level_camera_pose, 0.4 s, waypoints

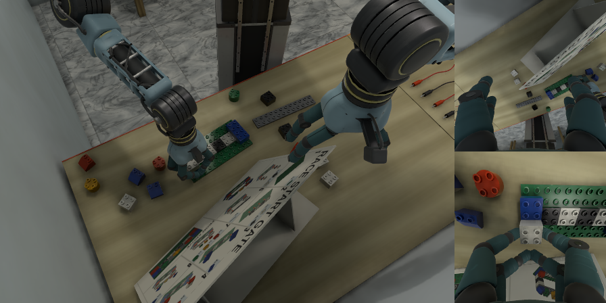R -77 748 360, 10 99 -11, 78 -1 62, 24, tips 20 -19 130, 19 22 131, -19 5 125, -19 -5 125. L 171 461 265, 0 100 0, -100 0 -4, 112, tips 19 66 131, 19 -66 131, -19 -66 131, -19 66 131. Base. Camera 792, 0 88 48, 100 0 0
R481687340510599489578499562024t500500500i500500500m500500500r500500500 L543615316500600500400500496112t500500500i500500500m500500500r500500500 B500500500

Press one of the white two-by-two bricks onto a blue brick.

R481690340510599489579499561009t499526488i499460477m500479487r500521487
